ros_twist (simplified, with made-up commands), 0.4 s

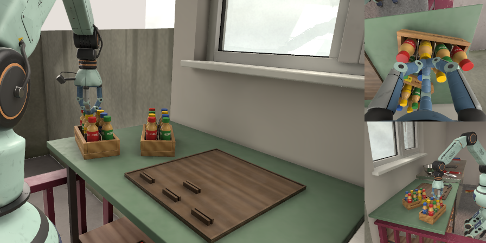R 370 408 149, 0 0 -100, 64 77 0, 0, tips 0 -4 144, 6 5 144, -5 5 144. Base. Camera -105 -475 382, 71 65 -26, 68 -73 6

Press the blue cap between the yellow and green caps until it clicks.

twist: {linear: {x: 0.099, y: -0.033, z: 0.043}, angular: {x: 0.00, y: 0.00, z: 0.00}}
gripper: {position: 0.035}
thumb: {thumb_x: 0.000, thumb_y: 0.006, thumb_z: 0.000}
index: {index_x: -0.005, index_y: -0.004, index_z: -0.001}
middle: {middle_x: 0.003, middle_y: -0.005, middle_z: -0.003}
cmd_vel: {linear: {x: 0.000, y: 0.000}, angular: {z: 0.000}}
